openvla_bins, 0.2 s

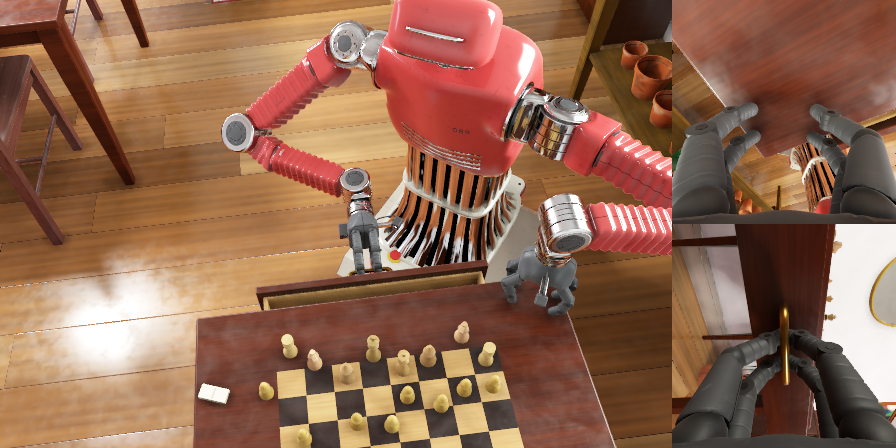R 72 108 1318, 10 81 -57, -6 -57 -82, 0, tips 19 -2 144, 18 0 144, -18 5 147, -18 -2 146. L 372 134 1169, 6 57 82, -93 -27 26, 58, tips 18 36 146, 18 -37 147, -18 -37 147, -18 37 147. Camera 1172, -6 -57 -82

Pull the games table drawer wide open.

128 127 128 128 128 128 0 128 128 128 128 128 128 128 128 128 128 128 128 128 128 128 128 128 128 122 128 128 128 128 129 128 128 128 128 128 127 129
